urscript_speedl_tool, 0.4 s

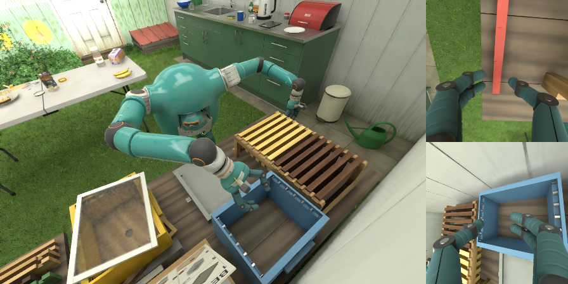R 97 528 294, 65 75 -13, -67 48 -57, 46, tips 0 -32 145, 12 31 146, -12 31 146. L 432 789 974, -1 100 -2, -81 -1 -59, 39, tips 0 28 145, 12 -28 147, -12 -28 147. Base. Camera 1528, -6 70 71, 100 8 0

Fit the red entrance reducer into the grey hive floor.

speedl(in_tool([0.048, 0.139, -0.046, -0.93, -0.03, -0.48]), a=5) # right
rq_move(163) # right
set_thumb([0.000, 0.000, 0.000]) # right
set_index([0.000, 0.000, 0.000]) # right
set_middle([0.000, 0.000, 0.000]) # right
speedl(in_tool([0.000, 0.000, 0.000, 0.00, 0.00, 0.00]), a=5) # left
rq_move(175) # left
set_thumb([0.000, 0.000, 0.000]) # left
set_index([0.000, 0.000, 0.000]) # left
set_middle([0.000, 0.000, 0.000]) # left
set_base([0.000, 0.000, 0.000])
